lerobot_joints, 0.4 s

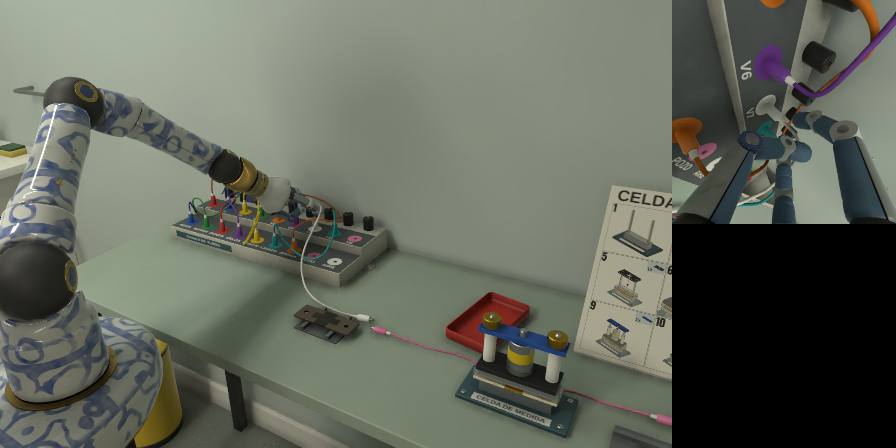R joints -42 51 -45 97 -35 6 85, 713 -5 101, 68 -38 -63, 55 -32 78, 24, tips 0 22 120, 17 10 146, -17 9 146. Torso joints 537. Base. Camera -261 -752 626, 75 52 -41, 55 -83 -5
{"j1.pos": -42.1, "j2.pos": 50.8, "j3.pos": -45.1, "j4.pos": 97.0, "j5.pos": -35.0, "j6.pos": 6.2, "j7.pos": 84.8, "grip.pos": 17, "thumb_x.pos": 0.0, "thumb_y.pos": 21.7, "thumb_z.pos": 119.7, "index_x.pos": 16.7, "index_y.pos": 9.9, "index_z.pos": 146.4, "middle_x.pos": -16.9, "middle_y.pos": 9.3, "middle_z.pos": 146.3, "t1.pos": 536.7, "forward.pos": 0.0, "left.pos": 0.0, "turn_left.pos": 0.0}

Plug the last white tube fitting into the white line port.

{"j1.pos": -44.9, "j2.pos": 40.9, "j3.pos": -46.1, "j4.pos": 101.7, "j5.pos": -36.5, "j6.pos": 10.4, "j7.pos": 80.8, "grip.pos": 17, "thumb_x.pos": 0.0, "thumb_y.pos": 21.6, "thumb_z.pos": 119.8, "index_x.pos": 16.6, "index_y.pos": 9.9, "index_z.pos": 146.4, "middle_x.pos": -17.0, "middle_y.pos": 8.9, "middle_z.pos": 145.8, "t1.pos": 536.7, "forward.pos": 0.0, "left.pos": 0.0, "turn_left.pos": 0.0}
